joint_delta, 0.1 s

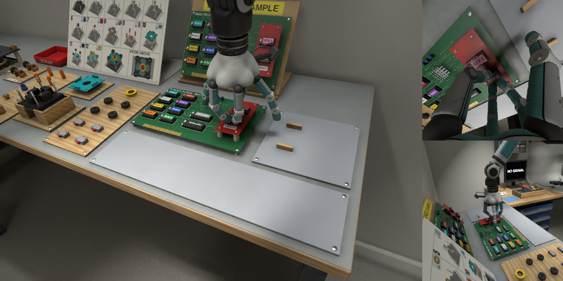R joints -10 53 90 0 38 170, 634 107 50, 0 0 -100, -94 -35 0, 13, tips 0 -15 146, 89 -29 145, 9 12 146, -9 12 146, -89 -29 145. Torso joints 807. Camera 269 -257 406, 48 60 -64, 74 -67 -7

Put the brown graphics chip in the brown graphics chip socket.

R500502498500500500501t500499500i500500500m500501500r500501500l500500500
